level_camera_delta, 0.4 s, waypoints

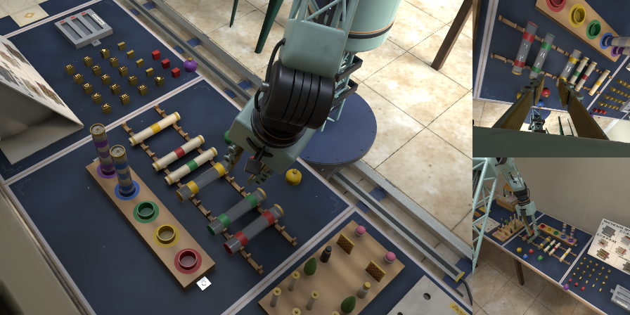R 55 775 565, -16 94 30, -82 -29 48, 41. Base. Camera 896, 4 79 61, 100 -5 0

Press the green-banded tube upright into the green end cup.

R544549500463533487500 B500500500
